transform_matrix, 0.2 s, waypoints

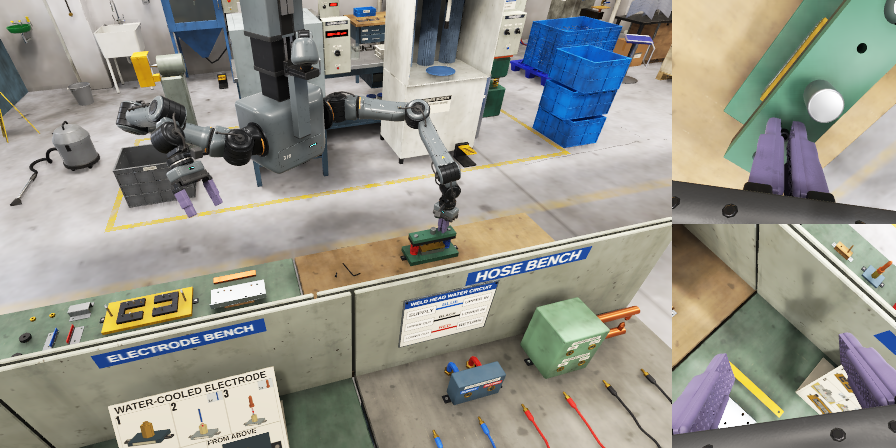R 301 -520 1444, 59 -1 -81, 34 -90 26, 94. L 560 371 984, 0 0 -100, -100 2 0, 9. Base. Camera 1206 -856 2072, -58 53 -62, 69 72 -3
right matrix: 0.730 0.345 0.591 0.301 0.433 -0.901 -0.009 -0.520 0.529 0.262 -0.807 1.444; gripper: 0.094
left matrix: -0.023 -1.000 -0.003 0.560 -1.000 0.023 -0.002 0.371 0.002 0.003 -1.000 0.984; gripper: 0.009
base: 0.000 0.000 0.000

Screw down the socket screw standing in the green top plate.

right matrix: 0.730 0.344 0.590 0.301 0.433 -0.901 -0.009 -0.520 0.529 0.262 -0.807 1.444
left matrix: -0.114 -0.993 -0.003 0.560 -0.993 0.114 -0.001 0.371 0.001 0.003 -1.000 0.985; gripper: 0.024
